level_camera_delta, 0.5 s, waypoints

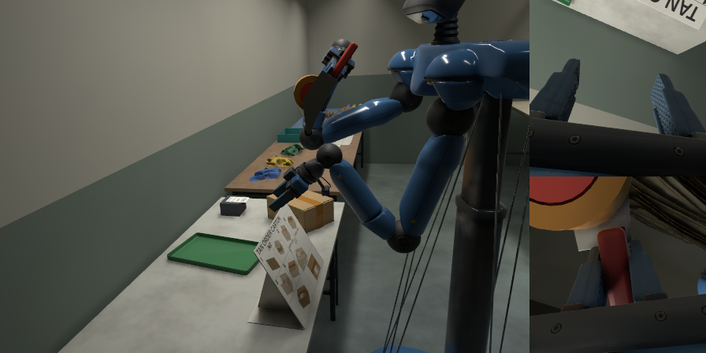R 209 84 1245, -26 28 -92, 80 60 -4, 26. L 6 453 1172, -73 65 23, -16 17 -97, 75. Base. Camera 850, -2 30 95, 100 7 0

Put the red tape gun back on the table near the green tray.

R498499505500500501486 L499501502500500500500 B514501524
